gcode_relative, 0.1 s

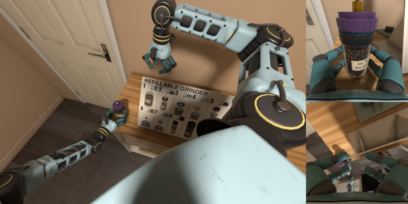R 433 -292 1186, -1 6 -100, -96 -29 -1, 33, tips 19 -25 109, 19 24 109, -19 24 109, -19 -24 109. L 496 -75 929, 48 -86 -17, -88 -48 0, 49, tips 18 32 131, 19 -33 131, -19 -34 131, -19 33 131. Base. Head -35 57. Camera 111 -41 1554, 45 -31 -84, -57 -82 0

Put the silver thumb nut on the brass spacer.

T1 G91 G1 X-4.6 Y-20.2 Z-9.3 A0.0 B0.0 C-1.9 S32.7
T2 G91 G1 X0.0 Y0.0 Z0.0 A0.0 B0.0 C0.0 S34.5
